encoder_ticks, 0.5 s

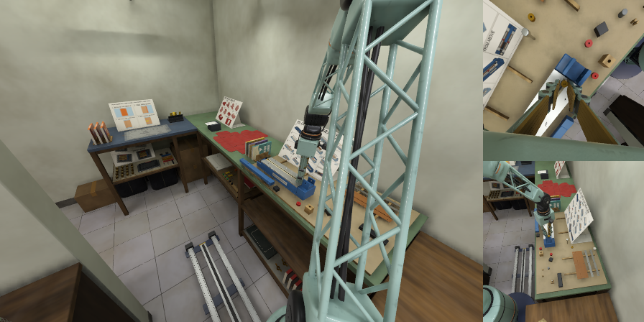R joints 47 27 115 0 38 -75, 476 -482 106, 0 0 -100, -46 89 0, 22. Torso joints 46. Base. Camera 55 162 648, 72 -45 -53, -53 -85 0
2586,2350,3358,2051,2484,1193,22,46,0,0,2048

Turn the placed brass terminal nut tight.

2584,2350,3359,2045,2484,1173,0,46,0,0,2048
